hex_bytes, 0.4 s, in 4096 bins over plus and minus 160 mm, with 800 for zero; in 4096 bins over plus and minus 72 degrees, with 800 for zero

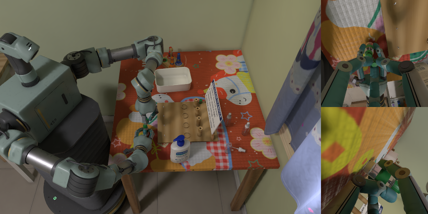R -107 1079 728, 9 40 91, 6 -92 40, 28, tips 0 29 103, 18 7 152, -17 4 151. L -92 980 734, 1 100 0, 95 -1 31, 7, tips 0 12 146, 11 -6 146, -9 -5 146. Base. Camera 1102, -2 77 64, 100 3 0

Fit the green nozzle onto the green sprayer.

800800800800800800E9180080080080080080080080080080A7CD828800800800FFF800800800800800800800800800800800800
